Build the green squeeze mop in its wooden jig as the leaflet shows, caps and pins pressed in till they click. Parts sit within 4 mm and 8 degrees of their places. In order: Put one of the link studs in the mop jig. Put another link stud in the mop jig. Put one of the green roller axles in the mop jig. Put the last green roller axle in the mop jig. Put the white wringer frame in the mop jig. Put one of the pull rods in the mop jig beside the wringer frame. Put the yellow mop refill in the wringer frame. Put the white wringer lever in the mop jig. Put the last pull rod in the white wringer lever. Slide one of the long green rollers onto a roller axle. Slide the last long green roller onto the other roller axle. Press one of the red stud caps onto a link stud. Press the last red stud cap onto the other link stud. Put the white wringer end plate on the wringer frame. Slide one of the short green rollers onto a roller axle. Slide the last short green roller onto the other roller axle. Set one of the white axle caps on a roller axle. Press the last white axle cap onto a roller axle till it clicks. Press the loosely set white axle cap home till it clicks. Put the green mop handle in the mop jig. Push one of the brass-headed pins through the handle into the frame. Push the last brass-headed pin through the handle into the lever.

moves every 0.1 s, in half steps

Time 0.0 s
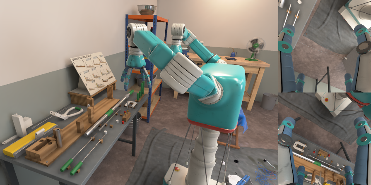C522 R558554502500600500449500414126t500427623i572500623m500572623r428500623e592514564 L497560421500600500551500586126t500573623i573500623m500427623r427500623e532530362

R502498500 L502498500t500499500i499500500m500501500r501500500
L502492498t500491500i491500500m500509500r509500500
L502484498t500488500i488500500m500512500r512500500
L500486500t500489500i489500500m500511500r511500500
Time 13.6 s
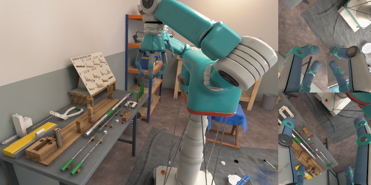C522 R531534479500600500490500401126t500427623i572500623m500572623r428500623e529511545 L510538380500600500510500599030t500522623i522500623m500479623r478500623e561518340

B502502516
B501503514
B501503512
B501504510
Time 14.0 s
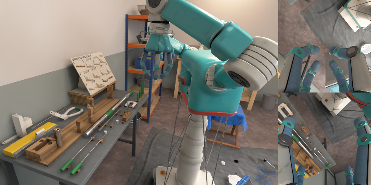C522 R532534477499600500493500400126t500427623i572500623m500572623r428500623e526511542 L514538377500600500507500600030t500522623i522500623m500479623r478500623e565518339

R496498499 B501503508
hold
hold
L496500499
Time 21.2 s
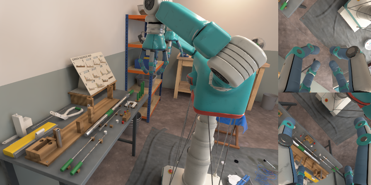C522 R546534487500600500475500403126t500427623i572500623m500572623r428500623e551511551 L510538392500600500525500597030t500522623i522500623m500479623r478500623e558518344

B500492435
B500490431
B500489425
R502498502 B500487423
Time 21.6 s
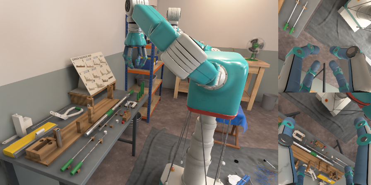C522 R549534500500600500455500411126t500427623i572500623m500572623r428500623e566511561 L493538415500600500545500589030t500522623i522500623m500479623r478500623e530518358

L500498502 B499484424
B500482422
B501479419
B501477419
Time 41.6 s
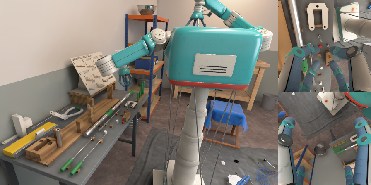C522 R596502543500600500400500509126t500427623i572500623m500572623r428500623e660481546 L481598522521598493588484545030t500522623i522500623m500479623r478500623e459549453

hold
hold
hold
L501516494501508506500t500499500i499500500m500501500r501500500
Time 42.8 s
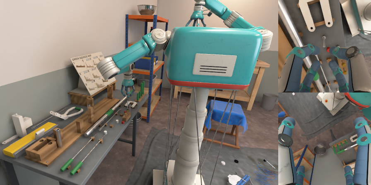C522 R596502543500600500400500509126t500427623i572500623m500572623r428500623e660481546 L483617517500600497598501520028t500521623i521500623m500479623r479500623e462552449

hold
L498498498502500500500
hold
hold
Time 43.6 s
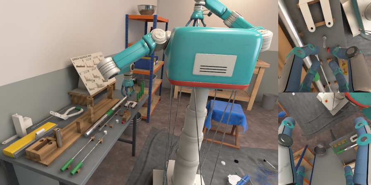C522 R596502543500600500400500509126t500427623i572500623m500572623r428500623e660481546 L483618517500600497598501520028t500521623i521500623m500479623r479500623e462552449

hold
L498498498
hold
hold
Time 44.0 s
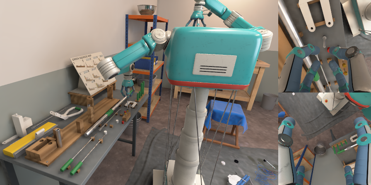C522 R596502543500600500400500509126t500427623i572500623m500572623r428500623e660481546 L483618517500600497598501520028t500521623i521500623m500479623r479500623e462552449

L498522498
L498546500
L500556500500498500500
L500554498
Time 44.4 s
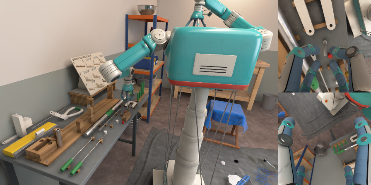C522 R596502543500600500400500509126t500427623i572500623m500572623r428500623e660481546 L483628517499600497598501520028t500521623i521500623m500479623r479500623e464556450

L499544496
L498532498
L500516498
hold
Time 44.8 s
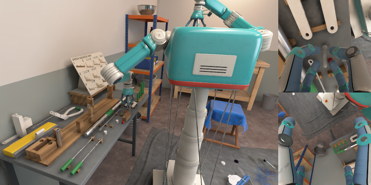C522 R596502543500600500400500509126t500427623i572500623m500572623r428500623e660481546 L483634517499600497598501520028t500521623i521500623m500479623r479500623e466559450

L498498498
hold
Lt500496500i496500500m500504500r505500500
Lt500495500i495500500
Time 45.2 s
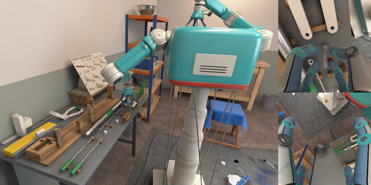C522 R596502543500600500400500509126t500427623i572500623m500572623r428500623e660481546 L483634517499600497598501520025t500519623i520500623m500481623r481500623e467559450

Li495500500m500505500r505500500
Lt500495500i494500500m500505500r506500500
Lt500495500i494500500m500505500r506500500
Lt500495500i494500500m500505500r506500500
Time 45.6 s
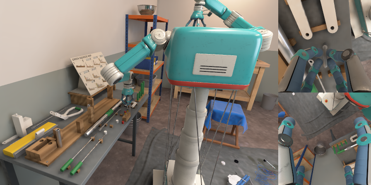C522 R596502543500600500400500509126t500427623i572500623m500572623r428500623e660481546 L483634517499600497598501520013t500513623i513500624m500486623r487500624e466559450

Lt500495500i494500500m500505500r506500500
Lt500495500i494500499m500505500r506500499
Lt500495500i494500499m500505500r506500499
Lt500495500i494500500m500505500r506500500
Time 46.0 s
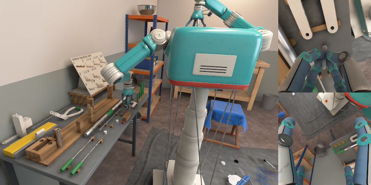C522 R596502543500600500400500509126t500427623i572500623m500572623r428500623e660481546 L483634517499600497598501520004t500508624i509500624m500491624r492500624e466559450

Lt500500499i499500500m500506500r501500500
Lt500497498i494500497m500506497r506500497
Lt500493495i489500492m500510493r511500492
Lt500491495i486500491m500511492r514500491
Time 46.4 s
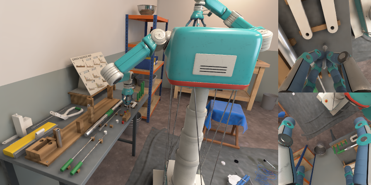C522 R596502543500600500400500509126t500427623i572500623m500572623r428500623e660481546 L483634517499600497598501520002t500508623i508500623m500492623r493500623e466559450

Li487500492r513500492
Li488500493r512500493
hold
hold
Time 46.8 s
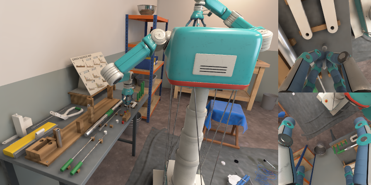C522 R596502543500600500400500509126t500427623i572500623m500572623r428500623e660481546 L483634517499600497598501520001t500507623i507500623m500493623r493500623e466559450

L500476498
L497454495
L481444484
L461442470
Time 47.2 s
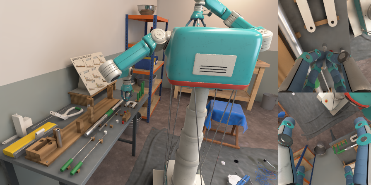C522 R596502543500600500400500509126t500427623i572500623m500572623r428500623e660481546 L480625515499600497598501520001t500507623i507500623m500493623r493500623e464555448

L437448456
L419456444500500502500
L411460441
L407460440e508452459
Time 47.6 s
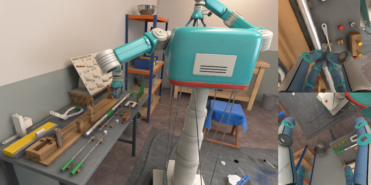C522 R596502543500600500400500509126t500427623i572500623m500572623r428500623e660481546 L462615504499600497598502521001t500507623i507500623m500493623r493500623e464540437

L405460440e528494458
L408460438500502502500e544532461
L410460439e541544475
L413462441500500502500e530542491
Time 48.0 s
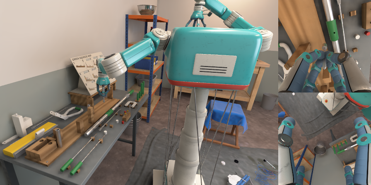C522 R596502543500600500400500509126t500427623i572500623m500572623r428500623e660481546 L443606491499600497598502520001t500507623i507500623m500493623r493500623e473542427

L420466447e518536503
L429470452e506530511
L441474459i488501493r512501493e497522516
L451478467i488501493r512501493
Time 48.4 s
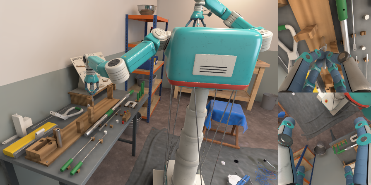C522 R596502543500600500400500509126t500427623i572500623m500572623r428500623e660481546 L429600481499600497598501521001t500507623i507500623m500493623r493500623e476548427

L460482474i488501493r512501493
L469486480500500502500i488501493r512501493
L484492487i488501493r512501493
L495498495500500502500i488502493m500510494r512502493
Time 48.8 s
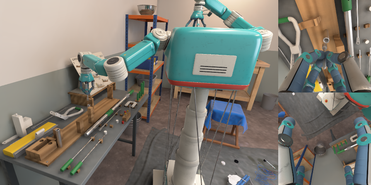C522 R596502543500600500400500509126t500427623i572500623m500572623r428500623e660481546 L424598478499600497598502521001t500507623i507500623m500493623r493500623e475546427

Li488502493r512502493
L500498498i488502493r512502493
L500498498i488502493r512502493
L501502496i488502493r512502493
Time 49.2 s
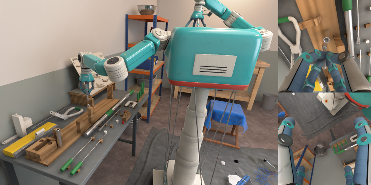C522 R596502543500600500400500509126t500427623i572500623m500572623r428500623e660481546 L424598478498600497598503521001t500507623i507500623m500492623r493500623e475546427

L501508496500500498500i488502493r512502493
L500510498i488502493r512502493
L500510498i488502493r512502493
L501510496i488502493r512502493
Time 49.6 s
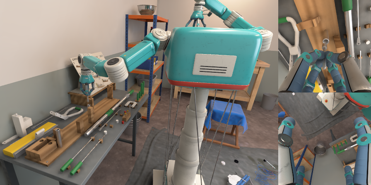C522 R596502543500600500400500509126t500427623i572500623m500572623r428500623e660481546 L424601478499600497598502520001t500507623i507500623m500492623r493500623e475547427

L501510496500500498500i488502493r513502493
L501510496i488502493r513502493
L500510498i488502493r513502493
L500510498500500498500i488502493r513502493
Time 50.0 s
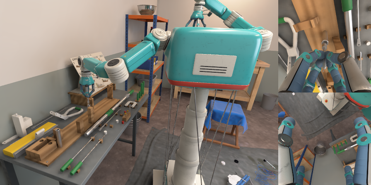C522 R596502543500600500400500509126t500427623i572500623m500572623r428500623e660481546 L424603477500600497598501520001t500507623i507500623m500492623r493500623e476548427

L501508496i488502493r513502492
L501508496i488502493r513502492
L500510498i488502493m500510495r513502492
L500510498i487502493r512502493
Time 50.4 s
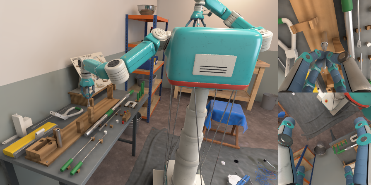C522 R596502543500600500400500509126t500427623i572500623m500572623r428500623e660481546 L425606477501600497598500520001t500507623i507500623m500492623r493500623e476549428

L498510498i487502493r512502493
L498510498i487502493r513502493
L500510498i487502492r513502492
L500508498i487502492r513502492
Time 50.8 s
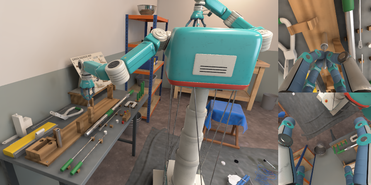C522 R596502543500600500400500509126t500427623i572500623m500572623r428500623e660481546 L425608477501600497598500520001t500507623i507500623m500492623r493500623e476550428

Li487502492r513502492
Li488502493r513502492
Li488502493r513502492
Li488502493r513502492
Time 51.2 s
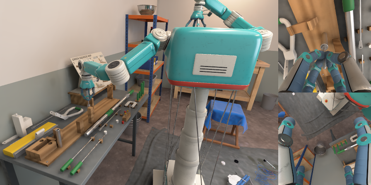C522 R596502543500600500400500509126t500427623i572500623m500572623r428500623e660481546 L425609477501600497598500520001t500507623i507500623m500492623r493500623e476551428

Lt500496498i493501496m500506497r507501496
Lt500499500i499500500m500501500r501500500
Lt500501500i501500500m500499500r499500500
Lt500503500i502500500m500497500r498500500
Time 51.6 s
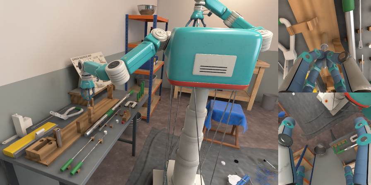C522 R596502543500600500400500509126t500427623i572500623m500572623r428500623e660481546 L425609477501600497598500520004t500509623i509500624m500491624r491500624e476551428

Lt500504499i504500499m500496499r496500499
Lt500507499i508500499m500493499r492500499
Lt500510500i511500500m500489500r488500500
Lr490500500
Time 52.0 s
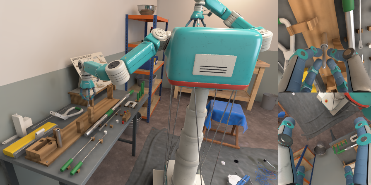C522 R596502543500600500400500509126t500427623i572500623m500572623r428500623e660481546 L425609477501600497598500520020t500517623i517500623m500484623r483500623e476551428

hold
Lt500502500
Lt500501500m500499500r499500500
hold
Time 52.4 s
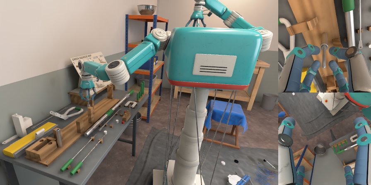C522 R596502543500600500400500509126t500427623i572500623m500572623r428500623e660481546 L425609477501600497598500520028t500520623i521500623m500479623r479500623e476551428

hold
L498476498
L500452500
L508434503
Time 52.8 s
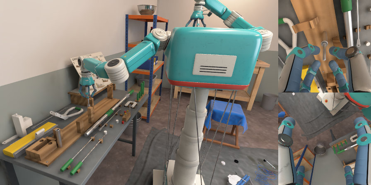C522 R596502543500600500400500509126t500427623i572500623m500572623r428500623e660481546 L425602478500600497598500520028t500520623i521500623m500479623r479500623e476549427

L521424506498500498500
L551434520497500495500
L582450531497500493500
L599470538498500491500
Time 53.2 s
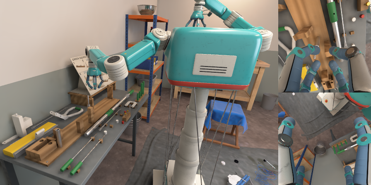C522 R596502543500600500400500509126t500427623i572500623m500572623r428500623e660481546 L438589483503600495598498521028t500520623i521500623m500479623r479500623e476545425

L604486542496500491500
L606494544496500491500
L606500544496500491500e479506525
L606512542496500491500e472500529
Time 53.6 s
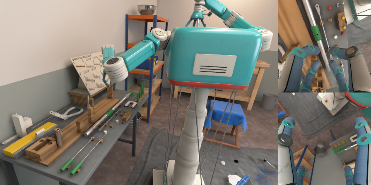C522 R596502543500600500400500509126t500427623i572500623m500572623r428500623e660481546 L461589494509599491598493521028t500520623i521500623m500479623r479500623e475547427

L602524541496500491500e463498538
L591544537496500491500e463508544
L576562530496498491500e477528549
L557570523498498491500
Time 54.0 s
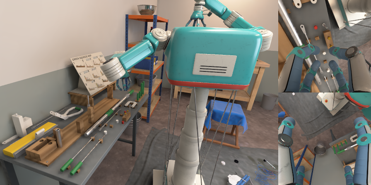C522 R596502543500600500400500509126t500427623i572500623m500572623r428500623e660481546 L480600502514598488597489521028t500520623i521500623m500479623r479500623e470548433

L538572517499500494500
L524566511499500496500
L517558507499500496500
L511546504499500496500
